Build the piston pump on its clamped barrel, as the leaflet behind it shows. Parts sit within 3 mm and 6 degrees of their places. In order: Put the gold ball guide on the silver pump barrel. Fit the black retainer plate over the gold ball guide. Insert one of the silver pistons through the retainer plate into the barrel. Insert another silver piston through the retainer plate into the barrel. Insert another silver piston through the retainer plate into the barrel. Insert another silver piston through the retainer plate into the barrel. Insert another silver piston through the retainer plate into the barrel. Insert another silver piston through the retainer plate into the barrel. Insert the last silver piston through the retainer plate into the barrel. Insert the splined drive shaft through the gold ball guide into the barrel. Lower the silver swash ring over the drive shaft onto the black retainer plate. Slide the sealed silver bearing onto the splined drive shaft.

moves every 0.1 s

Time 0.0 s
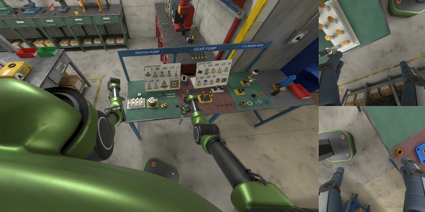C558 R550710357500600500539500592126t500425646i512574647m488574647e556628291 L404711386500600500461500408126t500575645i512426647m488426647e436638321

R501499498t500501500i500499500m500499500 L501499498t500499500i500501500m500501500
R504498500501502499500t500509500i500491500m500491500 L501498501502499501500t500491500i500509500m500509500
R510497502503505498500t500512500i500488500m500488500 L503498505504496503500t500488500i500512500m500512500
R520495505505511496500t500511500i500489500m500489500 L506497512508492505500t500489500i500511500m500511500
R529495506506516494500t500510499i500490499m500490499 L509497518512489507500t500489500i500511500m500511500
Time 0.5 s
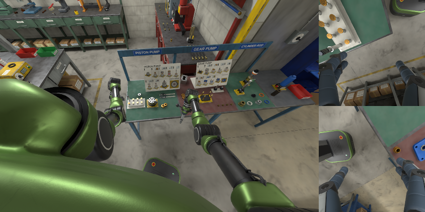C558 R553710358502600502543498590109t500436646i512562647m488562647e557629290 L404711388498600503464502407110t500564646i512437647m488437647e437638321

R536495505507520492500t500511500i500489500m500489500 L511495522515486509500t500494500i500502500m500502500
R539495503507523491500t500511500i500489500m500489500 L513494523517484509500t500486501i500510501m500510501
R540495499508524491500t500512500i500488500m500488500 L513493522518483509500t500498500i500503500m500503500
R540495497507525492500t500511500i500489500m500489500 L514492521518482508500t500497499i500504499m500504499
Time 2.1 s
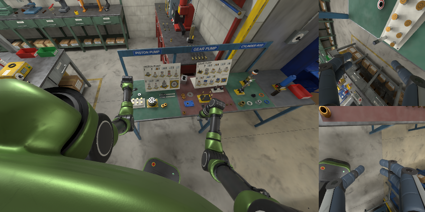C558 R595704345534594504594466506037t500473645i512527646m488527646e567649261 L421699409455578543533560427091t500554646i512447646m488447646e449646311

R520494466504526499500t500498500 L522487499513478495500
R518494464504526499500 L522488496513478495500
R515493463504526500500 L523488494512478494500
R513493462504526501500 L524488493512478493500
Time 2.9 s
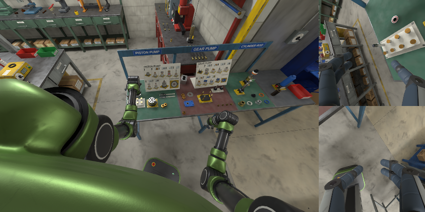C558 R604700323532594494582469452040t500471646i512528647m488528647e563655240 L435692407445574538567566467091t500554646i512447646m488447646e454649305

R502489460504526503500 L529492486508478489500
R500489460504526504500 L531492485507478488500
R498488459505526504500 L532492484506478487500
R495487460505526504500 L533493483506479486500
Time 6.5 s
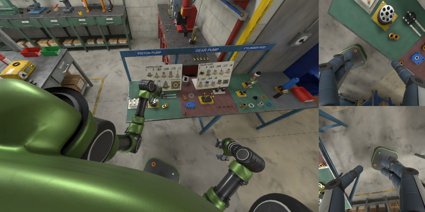C557 R592678282500600500499500400040t500471645i512528647m488528647e538654207 L494678377500600500580500560091t500554646i512447646m488447646e460655290

B539500542
B546500550
B552501557
B556501562
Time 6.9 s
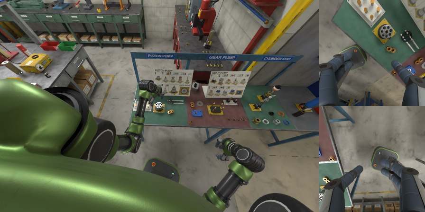C558 R591678281500600500499500400040t500471645i512528647m488528647e537653205 L494678376500600500580500560091t500554646i512447646m488447646e459655288

B559502564
B559502564
B557502563
B553501560
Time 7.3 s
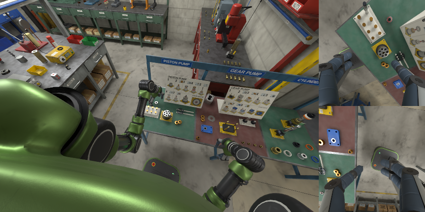C558 R591679281499600499499499400040t500471645i512528647m488528647e536653204 L494679376500600499580500560091t500554646i512447646m488447646e458655288

B549501554
B542500546
B534500538
B525500528
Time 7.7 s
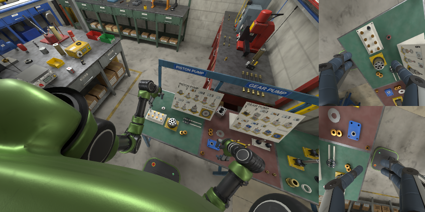C558 R591679280500600499499499400040t500471645i512528647m488528647e537653204 L494679375500600499580500560091t500554646i512447646m488447646e458655287

B515500517
hold
hold
hold
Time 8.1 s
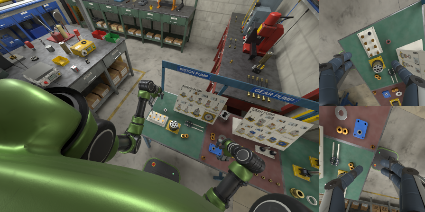C558 R591678280500600499499499400040t500471645i512528647m488528647e536653203 L494678375500600499580500560091t500554646i512447646m488447646e459655286

hold
hold
hold
hold
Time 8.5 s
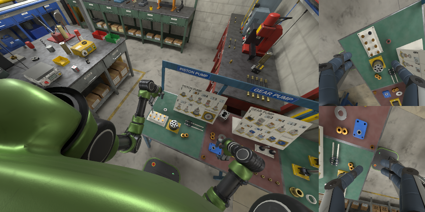C558 R592678281500600499499499400040t500471645i512528647m488528647e537653205 L494678376500600500580500560091t500554646i512447646m488447646e459655288

hold
hold
hold
L499499498
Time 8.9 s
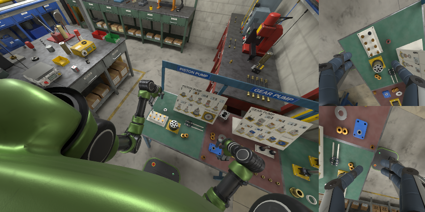C558 R591678281500600499499499400040t500471645i512528647m488528647e537653204 L494678376500600500580500560091t500554646i512447646m488447646e459655288

hold
hold
L500501500
R499504499e500505500 L500504499e500505500
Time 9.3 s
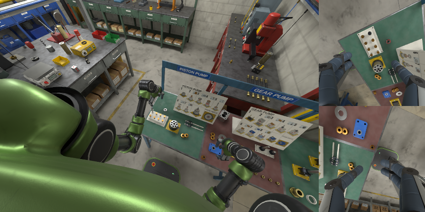C558 R592678281500600499499499400040t500471645i512528647m488528647e537653204 L494679376500600499580500560091t500554646i512447646m488447646e459655288

R499511498e500512500 L500511498e500512500
R499521498e500520500 L499520498e500521500
R500529498e499526499 L500528498e500526499
R500535499e499528499 L500534499e500529498
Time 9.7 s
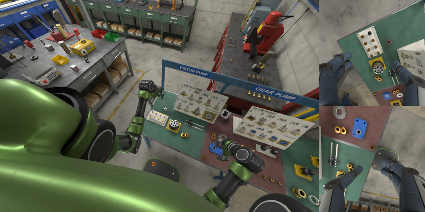C558 R591679281500600500499500400040t500471645i512528647m488528647e537654204 L494679376500600500580500560091t500554646i512447646m488447646e459656288

R500534499e499529499 L500534499e500530499
R500531499e500530500 L500531499e500530500
R500530499e500530500 L499530499e500530500
R500529499e501530500 L499528499e500530500
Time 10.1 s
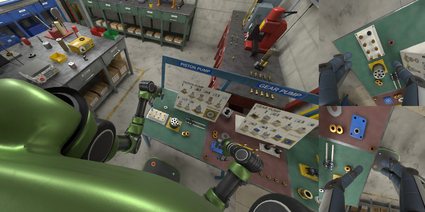C558 R591680281500600499499499400040t500471645i512528647m488528647e536653204 L494680375500600499580500560091t500554646i512447646m488447646e459655287

R500529499e500530500 L499529499e500529500
R500528499e501530501 L500527499e500529501
R500528499e501530500 L500528499e500529501
R500528499e501530501 L500528499e500529501
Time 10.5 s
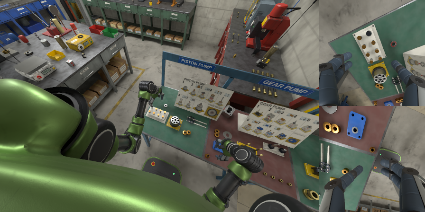C558 R592680281500600499499499400040t500471645i512528647m488528647e536653204 L494680376500600499580500560091t500554646i512447646m488447646e459655287

R499525499e502530501 L500525499e501529502
R499518499e502527502 L500518499e501525503
hold
R500504499
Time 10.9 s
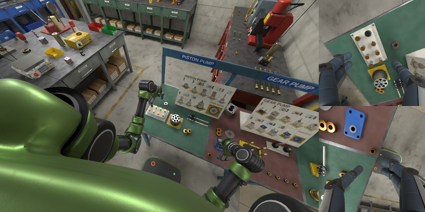C558 R591678281500600500499500400040t500471645i512528647m488528647e537653204 L494678376500600500580500560091t500554646i512447646m488447646e459655288

hold
L499501499
hold
hold
hold
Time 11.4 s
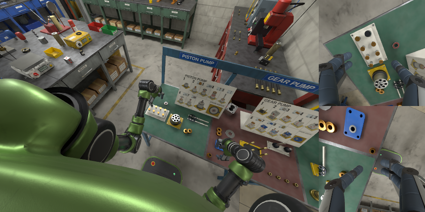C558 R592678281500600500499500400040t500471645i512528647m488528647e537653204 L494678376500600500580500560091t500554646i512447646m488447646e459655288

R500509499500501500500 Lt500494500i500507500m500507500
R500512499 Lt500489500i500512500m500512500
Lt500489500i500512500m500512500
Lt500489500i500512500m500512500
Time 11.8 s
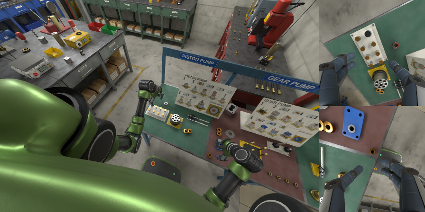C558 R592681281500600499498499400040t500471645i512528647m488528647e536653204 L494678376500600500580500560073t500546646i512456646m488456646e459655288

Lt500489500i500512500m500512500
Lt500488500i500512500m500512500
Lt500488500i500512500m500512500
Lt500488500i500512500m500512500
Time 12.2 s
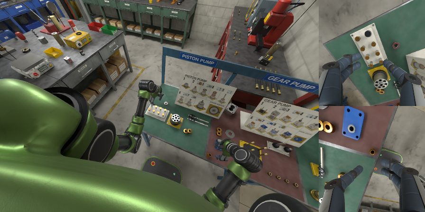C558 R592681281500600499498499400040t500471645i512528647m488528647e536653203 L494678376500600499580500560047t500533646i512469647m488469647e459655288

Lt500487500i500512500m500512500
Lt500493498i500505499m500505499
Lt500478492i500516495m500516495
Lt500494498i500504499m500504499
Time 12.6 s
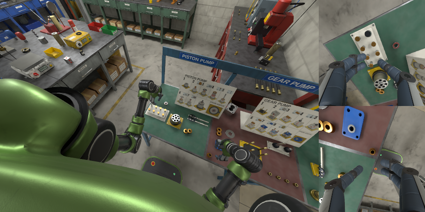C558 R592681281500600499498499400040t500471645i512528647m488528647e536653203 L494678376500600500580500560022t500519644i512480645m488480645e459655288

Lt500481493i500515496m500515496
Lt500507503i500496502m500496502
R500502499500498500500 Lt500508503i500496502m500496502
R500507499500493500500 Lt500512505
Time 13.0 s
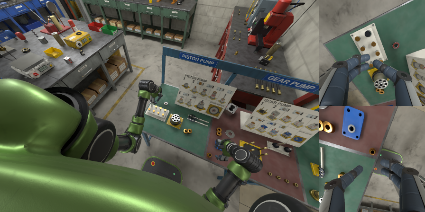C558 R592681281500600499498499400040t500471645i512528647m488528647e536653203 L494678376500600500580500560012t500514643i512485645m488485645e459655288

R500513499500488500500
R500519499501482500500
R500523499501478500500
R501526498501476500500
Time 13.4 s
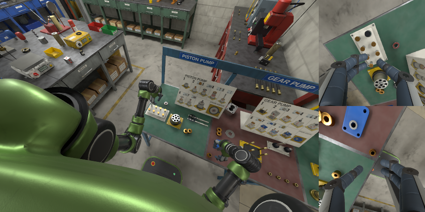C558 R592685281500600499511499401040t500471645i512528647m488528647e536653204 L494678376500600500580500560020t500519645i512482646m488482646e459655288

R501527498501475500500
R501527498501474500500
R500527498500474500500
R500527499500474500500
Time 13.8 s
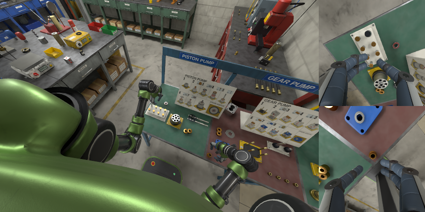C558 R592695280500600500540500409040t500471645i512528647m488528647e536654207 L494678376500600500580500560020t500519645i512482646m488482646e459655288

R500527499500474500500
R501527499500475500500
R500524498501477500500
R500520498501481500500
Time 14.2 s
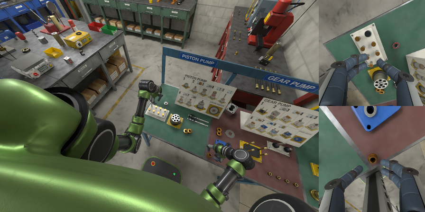C558 R592703280500600500563500423040t500471645i512528647m488528647e539655210 L494678376500600500580500560020t500519645i512482646m488482646e459655288

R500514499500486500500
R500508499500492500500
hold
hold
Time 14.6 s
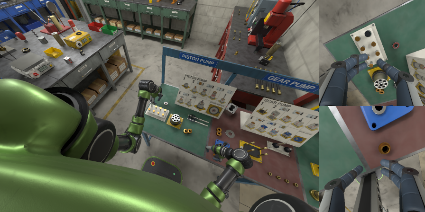C558 R592707280500600500572500431040t500471645i512528647m488528647e540655211 L494678376500600500580500560020t500519645i512482646m488482646e459655288

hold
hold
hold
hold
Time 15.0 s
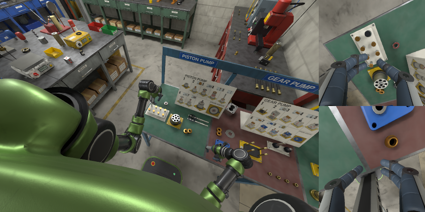C558 R592707280500600500572500431040t500471645i512528647m488528647e540655211 L494678376500600500580500560020t500519645i512482646m488482646e459655288

R512499499500501500500
R526499498500502500500 L500499499
R544499498500504500500
R554501498500506500500
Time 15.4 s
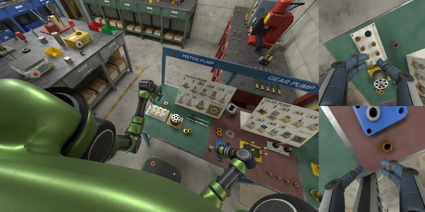C558 R598707280500600500571500430040t500471645i512528647m488528647e543656214 L494678376500600500580500560020t500519645i512482646m488482646e459655288

R547510498500507500500
R532520498500506500500
R516524498
R506522498500502499500
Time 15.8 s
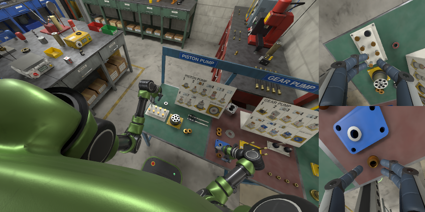C558 R610712279499600500567501425040t500471645i512528647m488528647e549657220 L494678375500600500580500560020t500519645i512482646m488482646e458655288

R501515499
hold
hold
hold
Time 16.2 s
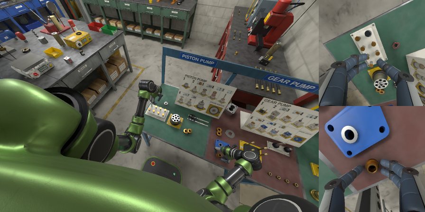C558 R611715280500600500566500425040t500471645i512528647m488528647e549657220 L494678376500600500580500560020t500519645i512482646m488482646e459655288

hold
hold
Rt500505500i500495500m500495500
R500498500
Rt500505500i500495500m500495500
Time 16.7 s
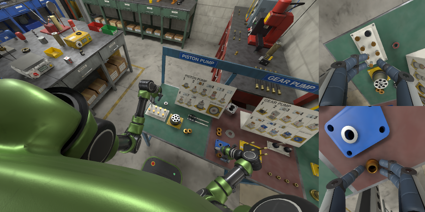C558 R611715280500600500566500425032t500475645i512524647m488524647e549657220 L494678376500600500580500560020t500519645i512482646m488482646e459655288

Rt500505500i500495500m500495500
Rt500505500i500495500m500495500
Rt500505500i500495500m500495500
Rt500505500i500495500m500495500
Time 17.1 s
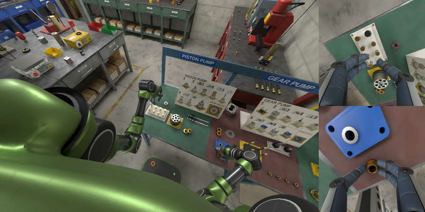C558 R611715280500600500566500425023t500479646i512520647m488520647e549657220 L494678376500600500580500560020t500519645i512482646m488482646e459655288

Rt500502500i500495500m500495500
Rt500502499i500498499m500498499
Rt500507497i500495498m500495498
Rt500513495i500492497m500492497
Rt500514495i500491497m500491497
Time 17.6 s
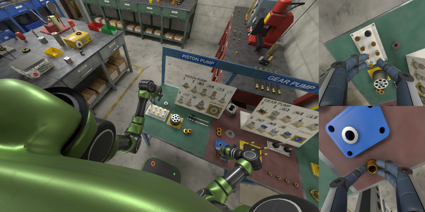C558 R611715280500600500566500425020t500481645i512518647m488518646e549657220 L494678376500600500580500560020t500519645i512482646m488482646e459655288

Ri500490497
Rt500512496m500490497
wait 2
R499492499
R499483499
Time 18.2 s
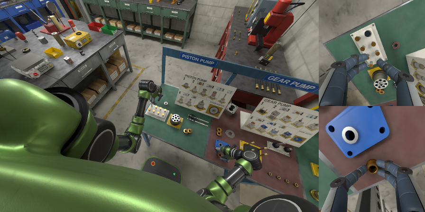C558 R611715280500600500566500425019t500482645i512518647m488518647e549657220 L494678376500600500580500560020t500519645i512482646m488482646e459655288

R499468499
R499455500
R498443502
R494436505
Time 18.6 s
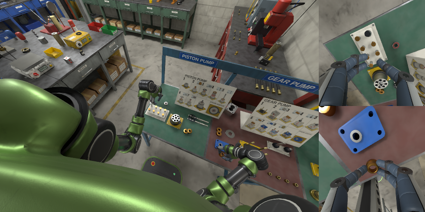C558 R611703280500600500566500425019t500482645i512518647m488518647e550657220 L494678376500600500580500560020t500519645i512482646m488482646e459655288

R482440515
R470449525
R458464536
R451478543
